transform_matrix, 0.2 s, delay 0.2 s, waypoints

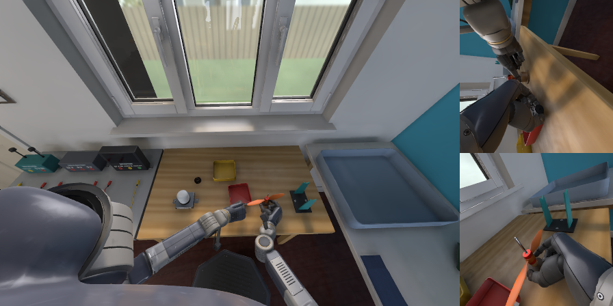R 433 -74 41, 72 45 -53, 53 -85 0, 19, tips 15 23 125, 15 70 126, 7 43 74, -10 40 66, -22 40 59. L 371 61 15, 59 18 -79, -28 96 0, 8, tips 15 -29 124, 15 -62 125, 6 -44 74, -10 -41 66, -22 -39 59. Base. Camera 105 21 786, 61 17 -78, 27 -96 0
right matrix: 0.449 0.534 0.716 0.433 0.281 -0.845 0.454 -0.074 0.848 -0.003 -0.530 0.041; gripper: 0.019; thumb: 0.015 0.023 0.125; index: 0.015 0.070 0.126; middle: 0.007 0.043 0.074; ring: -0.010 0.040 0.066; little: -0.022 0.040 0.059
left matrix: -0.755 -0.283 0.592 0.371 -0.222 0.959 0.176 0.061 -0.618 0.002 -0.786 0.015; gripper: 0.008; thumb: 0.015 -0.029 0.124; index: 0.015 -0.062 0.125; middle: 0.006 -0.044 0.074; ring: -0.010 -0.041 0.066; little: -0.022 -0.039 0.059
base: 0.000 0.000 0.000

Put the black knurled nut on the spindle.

right matrix: 0.449 0.534 0.716 0.433 0.280 -0.845 0.455 -0.075 0.848 -0.004 -0.529 0.041; index: 0.015 0.070 0.125; ring: -0.010 0.040 0.065; little: -0.021 0.040 0.059
left matrix: -0.771 -0.317 0.553 0.361 -0.279 0.948 0.155 0.061 -0.573 -0.035 -0.819 0.028; gripper: 0.000; thumb: 0.016 -0.044 0.121; index: 0.017 -0.048 0.121; middle: 0.006 -0.044 0.070; ring: -0.010 -0.040 0.061; little: -0.020 -0.040 0.055
